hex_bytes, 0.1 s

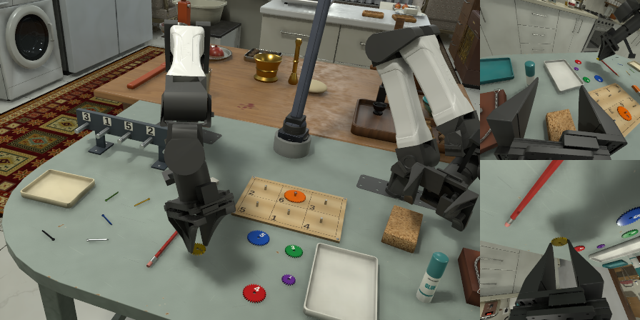R -40 499 557, 29 89 -36, 80 -1 60, 28. L 371 415 613, -71 26 -65, -68 -4 73, 75. Camera 544, 4 50 86, 100 -7 0

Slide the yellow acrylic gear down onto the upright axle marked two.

8269177978067E27EBC19800800800800800800000
